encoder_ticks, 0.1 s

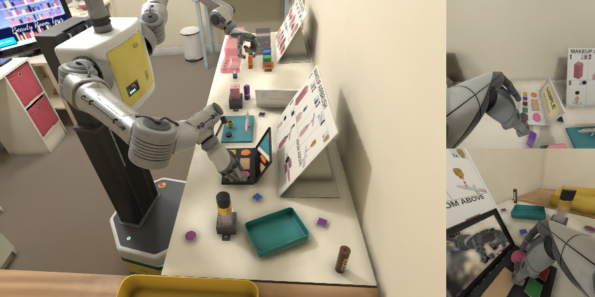R joints 75 46 -94 120 -150 94 -9, 566 -152 24, 48 28 -83, 50 -87 0, 15, tips 16 28 122, 18 72 124, 7 47 75, -11 44 66. L joints 74 122 -101 124 -85 12 -129, 452 420 199, 24 -53 -82, -91 -42 0, 16, tips 16 -28 122, 18 -73 123, 7 -47 80, -11 -44 71. Torso joints 689. Base. Camera 803 -876 778, -30 71 -64, 95 30 -10
2906,2571,973,3413,341,3121,1942,15,16,28,122,18,72,124,7,47,75,-11,44,66,2893,3441,898,3463,1085,2180,576,16,16,-28,122,18,-73,123,7,-47,80,-11,-44,71,689,0,0,2048

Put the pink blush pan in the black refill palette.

2900,2575,972,3418,329,3117,1952,12,16,30,122,18,70,123,7,47,75,-11,44,66,2892,3441,898,3464,1084,2181,577,16,16,-28,122,17,-72,123,7,-47,80,-11,-44,71,689,0,0,2048
